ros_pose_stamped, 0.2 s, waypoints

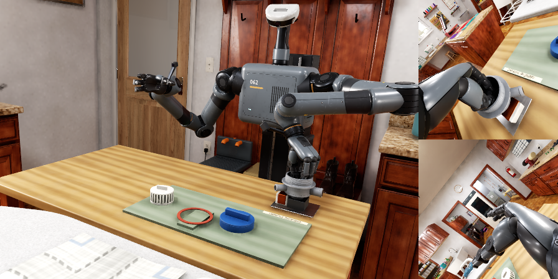R 493 -261 338, 57 82 5, 81 -58 8, 96, tips 17 -13 122, 29 106 123, 6 107 125, -18 107 121. L 416 267 86, 2 0 -100, -37 -93 -1, 0, tips 16 -34 123, 24 -56 125, 6 -45 64, -14 -43 57. Base. Camera 1419 617 455, -80 -55 -24, -58 81 6
right_pose: {position: {x: 0.4932, y: -0.2605, z: 0.3376}, orientation: {x: -0.598, y: -0.343, z: -0.656, w: 0.307}}
right_gripper: {position: 0.0960}
right_thumb: {thumb_x: 0.0169, thumb_y: -0.0127, thumb_z: 0.1219}
right_index: {index_x: 0.0291, index_y: 0.1060, index_z: 0.1235}
right_middle: {middle_x: 0.0056, middle_y: 0.1070, middle_z: 0.1246}
right_ring: {ring_x: -0.0180, ring_y: 0.1068, ring_z: 0.1211}
left_pose: {position: {x: 0.4161, y: 0.2670, z: 0.0863}, orientation: {x: -0.982, y: 0.188, z: -0.008, w: 0.003}}
left_gripper: {position: 0.0000}
left_thumb: {thumb_x: 0.0158, thumb_y: -0.0339, thumb_z: 0.1227}
left_index: {index_x: 0.0243, index_y: -0.0558, index_z: 0.1247}
left_middle: {middle_x: 0.0056, middle_y: -0.0451, middle_z: 0.0638}
left_ring: {ring_x: -0.0136, ring_y: -0.0430, ring_z: 0.0571}
base: {forward: 0.0000, left: 0.0000, turn_left: 0.000}

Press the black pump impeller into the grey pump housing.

right_pose: {position: {x: 0.4951, y: -0.2598, z: 0.3365}, orientation: {x: -0.598, y: -0.343, z: -0.656, w: 0.307}}
left_pose: {position: {x: 0.4160, y: 0.2672, z: 0.0755}, orientation: {x: -0.982, y: 0.189, z: -0.005, w: 0.002}}
left_thumb: {thumb_x: 0.0197, thumb_y: -0.0582, thumb_z: 0.1136}
left_index: {index_x: 0.0223, index_y: -0.0309, index_z: 0.1117}
left_middle: {middle_x: 0.0056, middle_y: -0.0450, middle_z: 0.0632}
left_ring: {ring_x: -0.0136, ring_y: -0.0430, ring_z: 0.0561}
base: {forward: 0.0001, left: 0.0000, turn_left: 0.001}
